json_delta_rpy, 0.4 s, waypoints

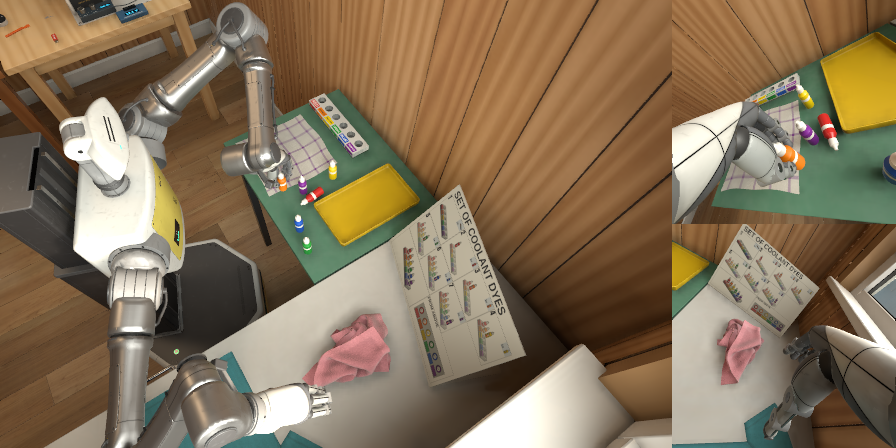R 378 -560 233, 0 0 -100, 100 0 0, 104, tips 9 -10 133, 25 112 135, 7 113 135, -11 113 131. L 439 76 89, 0 0 -100, -73 -68 0, 19, tips 16 -32 134, 26 -68 135, 7 -66 135, -11 -44 65. Base. Camera 444 -666 1154, 10 46 -88, 98 -22 0

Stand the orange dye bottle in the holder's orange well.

{"right": {"position": {"x": -0.5, "y": 0.3, "z": 0.5}, "rotation": {"roll": -0.1, "pitch": -0.1, "yaw": 0.0}}, "left": {"position": {"x": 34.4, "y": 50.9, "z": 55.7}, "rotation": {"roll": 0.1, "pitch": -0.1, "yaw": -6.0}, "grip": 0.04, "thumb": {"thumb_x": 1.0, "thumb_y": -11.9, "thumb_z": -2.9}, "index": {"index_x": -1.0, "index_y": 7.1, "index_z": -1.1}, "middle": {"middle_x": -0.1, "middle_y": 3.4, "middle_z": -1.5}, "ring": {"ring_x": 0.0, "ring_y": -1.3, "ring_z": -4.0}}}
